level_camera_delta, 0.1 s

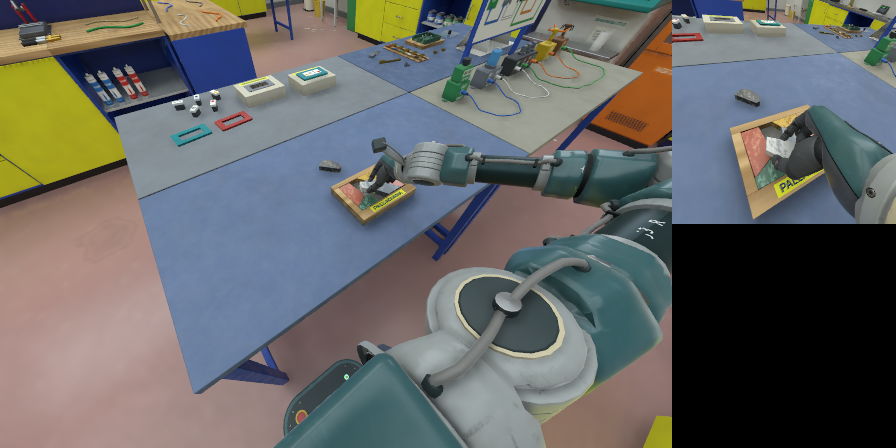R 99 465 482, -44 89 7, 16 0 99, 13, tips 15 28 124, 15 67 125, 7 45 63, -10 42 56, -22 42 51. Base. Camera 546, 0 81 59, 100 0 0

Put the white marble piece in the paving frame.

R521507504501529500487t501515496i502485496r500500500l501499500 B500500500
